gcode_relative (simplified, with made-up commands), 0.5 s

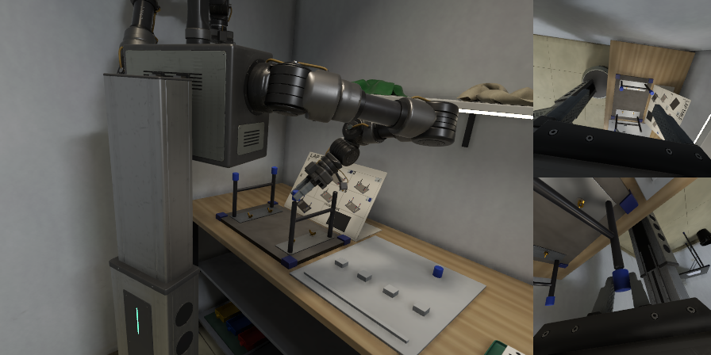R 291 -204 232, -45 54 -71, -77 -64 0, 26. L 450 260 644, 0 0 -100, 90 -44 0, 110. Base. Camera -601 -594 573, 83 47 -29, 51 -86 6

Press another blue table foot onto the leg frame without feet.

T1 G91 G1 X0.0 Y1.3 Z-9.6 A0.0 B0.0 C0.0 S0.0
